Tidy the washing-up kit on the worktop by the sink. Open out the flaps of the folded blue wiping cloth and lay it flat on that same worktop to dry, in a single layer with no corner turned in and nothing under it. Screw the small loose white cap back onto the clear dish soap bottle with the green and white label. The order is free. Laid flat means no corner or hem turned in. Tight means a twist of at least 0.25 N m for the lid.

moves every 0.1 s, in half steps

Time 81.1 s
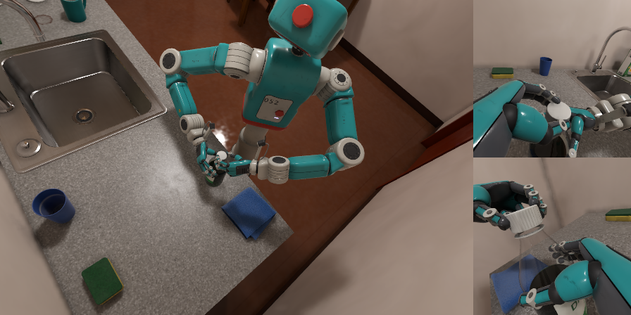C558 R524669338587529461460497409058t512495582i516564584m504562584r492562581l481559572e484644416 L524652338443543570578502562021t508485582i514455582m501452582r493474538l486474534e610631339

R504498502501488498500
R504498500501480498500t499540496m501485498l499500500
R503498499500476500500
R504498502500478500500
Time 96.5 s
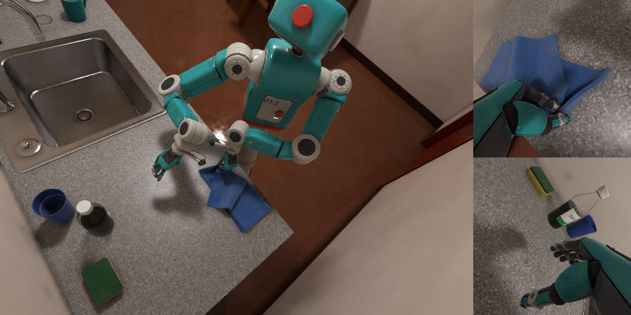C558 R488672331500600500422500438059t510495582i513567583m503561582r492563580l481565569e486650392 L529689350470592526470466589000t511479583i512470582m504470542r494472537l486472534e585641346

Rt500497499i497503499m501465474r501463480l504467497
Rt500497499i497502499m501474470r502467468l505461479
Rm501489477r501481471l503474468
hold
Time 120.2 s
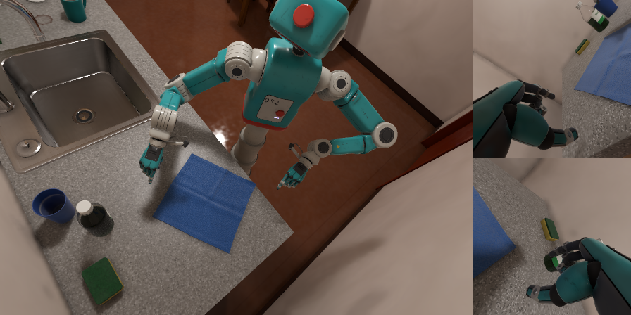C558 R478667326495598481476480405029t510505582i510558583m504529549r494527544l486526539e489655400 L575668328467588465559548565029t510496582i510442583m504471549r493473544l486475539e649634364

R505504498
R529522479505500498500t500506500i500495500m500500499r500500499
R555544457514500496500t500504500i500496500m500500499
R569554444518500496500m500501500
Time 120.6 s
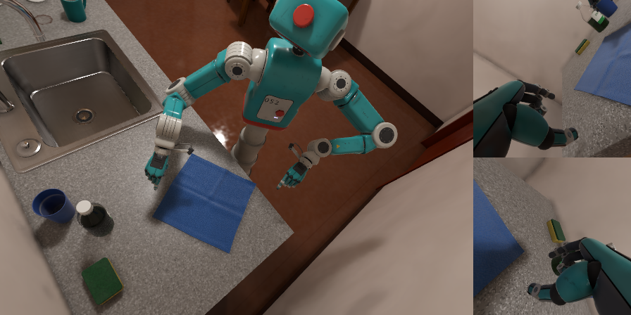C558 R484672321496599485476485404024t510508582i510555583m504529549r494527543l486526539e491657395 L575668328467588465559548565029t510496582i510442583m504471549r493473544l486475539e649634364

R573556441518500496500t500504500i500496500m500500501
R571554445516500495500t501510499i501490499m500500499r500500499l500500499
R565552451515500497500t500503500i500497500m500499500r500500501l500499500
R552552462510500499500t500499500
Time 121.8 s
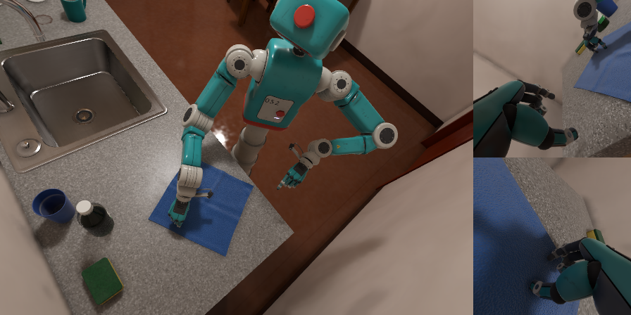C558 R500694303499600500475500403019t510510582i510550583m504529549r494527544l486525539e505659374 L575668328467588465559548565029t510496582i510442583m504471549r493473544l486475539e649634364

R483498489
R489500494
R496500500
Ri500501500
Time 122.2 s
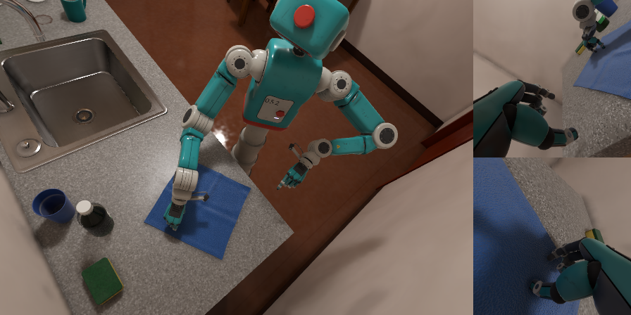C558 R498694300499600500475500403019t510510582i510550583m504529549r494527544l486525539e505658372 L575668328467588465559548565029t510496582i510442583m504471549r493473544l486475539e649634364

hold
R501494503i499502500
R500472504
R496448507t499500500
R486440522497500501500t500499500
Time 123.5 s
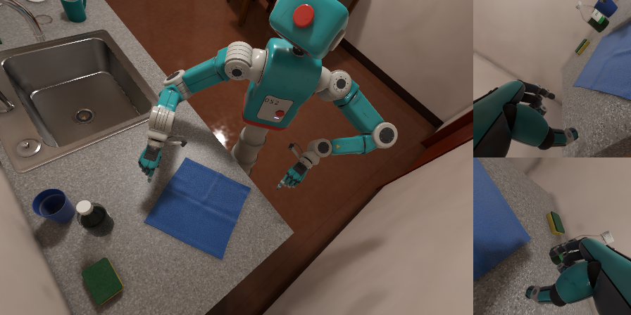C558 R475670331496599485476485404031t510503582i510558583m504529549r494527544l486525539e488653404 L575668328467588465559548565029t510496582i510442583m504471549r493473544l486475539e649634364

R443464585489500503500
R463478555
hold
R498498504
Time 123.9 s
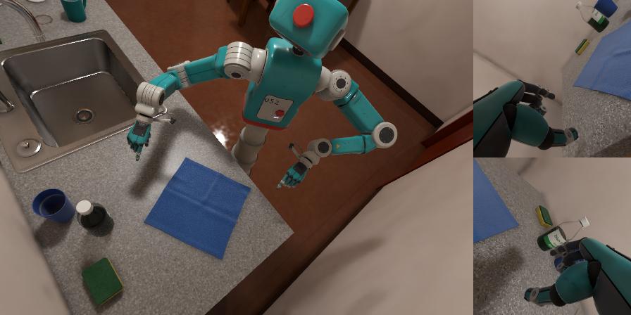C558 R467664342495598480476480405033t510501582i510560583m504529549r494527544l486525539e489652413 L575668328467588465559548565029t510496582i510442583m504471549r493473544l486475539e649634364

hold
hold
hold
hold
R504500502
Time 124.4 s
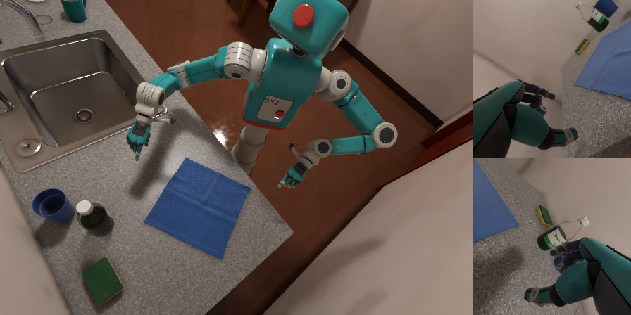C558 R467665342495598481476480405033t510501582i510560583m504529549r494527544l486525539e489652413 L575668328467588465559548565029t510496582i510442583m504471549r493473544l486475539e649634364

hold
hold
hold
hold
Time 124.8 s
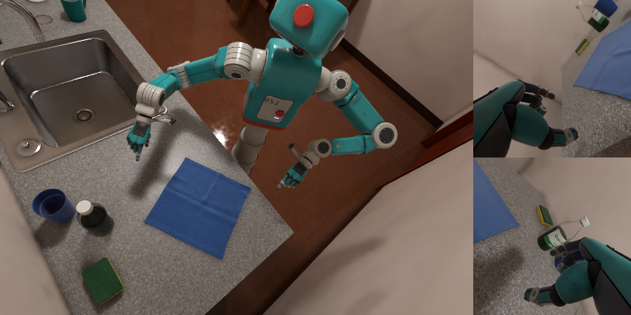C558 R468665342495598481476480405033t510501582i510560583m504529549r494527544l486525539e489653413 L575668328467588465559548565029t510496582i510442583m504471549r493473544l486475539e649634364

hold
hold
hold
hold
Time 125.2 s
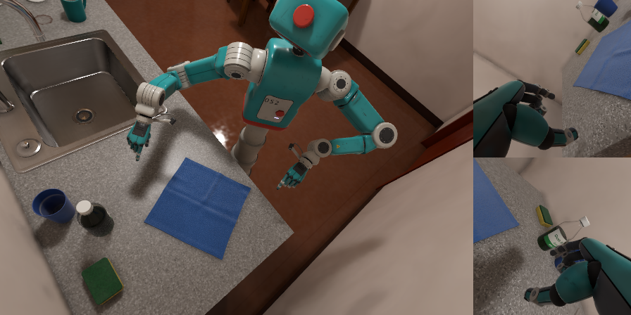C558 R468665342495598481476480405033t510501582i510560583m504529549r494527544l486525539e489653413 L575668328467588465559548565029t510496582i510442583m504471549r493473544l486475539e649634364

done
